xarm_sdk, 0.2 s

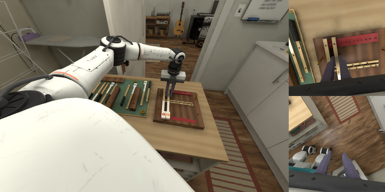R 310 -290 1075, 0 0 -100, -1 -100 0, 40. L 578 331 872, 0 0 -100, 61 -79 0, 15. Base. Head 48 44. Camera 125 61 1349, 48 53 -70, 75 -67 0
right.set_servo_cartesian([310.2, -290.1, 1074.9, -179.7, -0.1, -0.3])
right.set_gripper_position(264)
left.set_servo_cartesian([577.7, 331.1, 872.4, 179.9, -0.2, 37.7])
left.set_gripper_position(103)
base.move(0.0, 0.0, 0.0)
head.move(48.2, 44.2)

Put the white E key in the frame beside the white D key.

right.set_servo_cartesian([310.4, -290.1, 1074.9, -179.7, -0.1, -0.3])
left.set_servo_cartesian([577.7, 331.1, 878.4, 179.9, -0.1, 37.7])
left.set_gripper_position(176)
base.move(-0.1, 0.0, 0.0)
